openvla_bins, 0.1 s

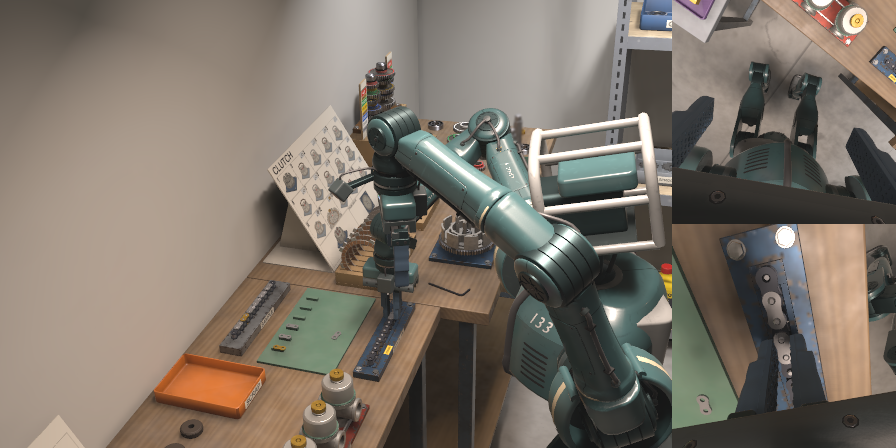R 121 191 1913, 6 87 48, 94 12 -33, 12. L 94 51 1347, 6 87 48, -4 -48 88, 110. Base. Camera 1140, -6 -87 -48

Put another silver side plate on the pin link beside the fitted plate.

128 128 128 128 128 128 51 128 128 128 128 128 128 255 128 128 128
